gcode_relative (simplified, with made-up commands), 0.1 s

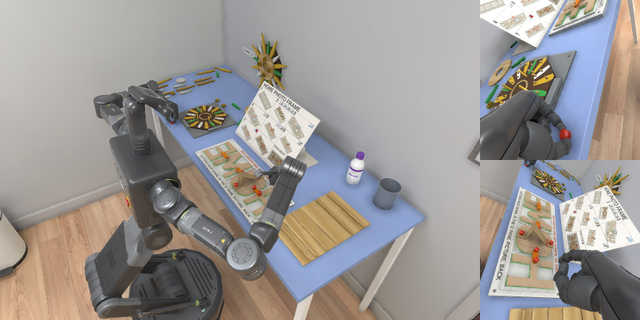R 401 -290 205, 0 0 -100, 42 91 0, 0, tips 33 78 94, 29 109 121, 5 40 64, -10 38 59, -22 38 55. L 311 604 15, 0 -1 -100, -72 69 0, 3, tips 15 -33 124, 16 -59 125, 6 -44 72, -10 -40 63, -21 -39 57. Base. Camera -135 -930 1068, 38 65 -66, 86 -51 0

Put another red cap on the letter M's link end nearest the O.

T2 G91 G1 X0.0 Y0.0 Z0.0 A0.0 B0.0 C0.0 S0.0
T2 M100 (thumb) -0.2 4.0 1.6
T2 M100 (index) -0.4 -3.8 1.7
T2 M100 (middle) 0.0 0.0 -0.9
T2 M100 (ring) 0.0 0.0 -1.0
